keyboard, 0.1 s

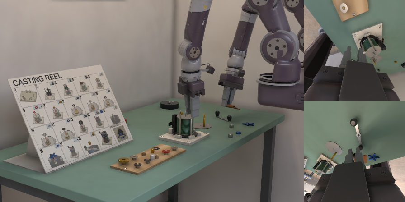R 320 425 1932, -21 95 -24, 90 28 34, 11. L 145 375 1576, 8 98 18, -44 -13 89, 23. Base. Camera 1348, 0 21 98, 100 -1 0

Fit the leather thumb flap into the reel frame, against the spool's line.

R> a4 r9 s21 k4 e5 x4 L> d5 r5 w5 i1 q9 l3
